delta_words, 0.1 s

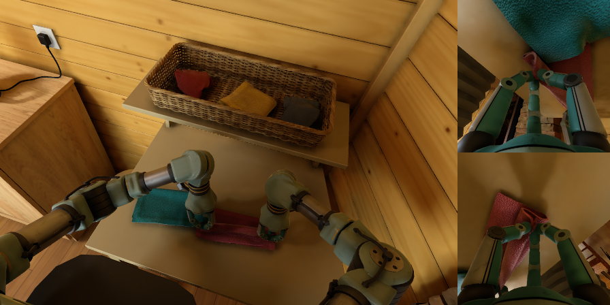R 193 827 317, 5 98 -18, -20 -17 -97, 1, tips 0 -13 145, 5 4 147, -4 4 144. L -19 816 343, 10 95 -31, 21 28 94, 1, tips 0 15 145, 4 -1 147, -6 -2 147. Base. Camera 874, 6 79 61, 100 -7 0

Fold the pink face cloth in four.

R left 2 down 3 near 8 tipaway 0 open 43t500532477i462477457m532479465 L left 1 down 3 near 6 tipaway 0 open 49t500468478i460522454m541522455 B500500500
